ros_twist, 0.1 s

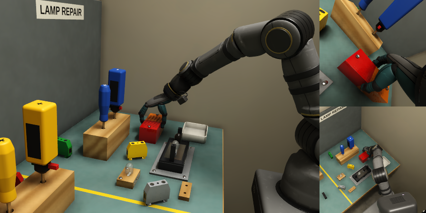R 515 -171 41, 1 -6 -100, 100 2 1, 51, tips 13 7 105, 21 71 106, 5 71 106. Base. Camera 326 652 385, 19 -93 -32, -97 -23 9

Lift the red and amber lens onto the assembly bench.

twist: {linear: {x: 0.000, y: 0.001, z: 0.015}, angular: {x: 0.00, y: 0.00, z: 0.00}}
gripper: {position: 0.053}
thumb: {thumb_x: -0.005, thumb_y: -0.011, thumb_z: -0.001}
index: {index_x: 0.000, index_y: 0.016, index_z: 0.000}
middle: {middle_x: -0.001, middle_y: 0.016, middle_z: 0.000}
cmd_vel: {linear: {x: 0.000, y: 0.000}, angular: {z: 0.00}}
